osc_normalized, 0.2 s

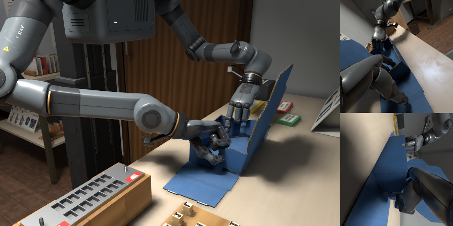R 507 -128 30, 72 0 -70, 18 96 19, 0, tips 10 36 107, 24 47 107, 6 45 63, -14 43 56. L 455 103 35, -3 -1 -100, -4 100 -1, 56, tips 17 3 124, 28 -95 125, 6 -44 74, -13 -40 66. Base. Camera 717 -705 376, -51 79 -34, 84 54 -1

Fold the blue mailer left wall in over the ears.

[0.004, 0.006, -0.003, -0.003, -0.172, 0.001, 1.00, 0.000, 0.000, 0.000, 0.000, 0.000, 0.000, 0.000, 0.000, 0.000, 0.000, 0.000, 0.000, 0.000, 0.000, -0.003, 0.000, 0.000, 0.000, -0.17, 0.000, 0.000, 0.000, 0.000, 0.000, 0.000, 0.000, -0.005, 0.006, 0.000, 0.000, 0.000, 0.000, 0.000, 0.000]
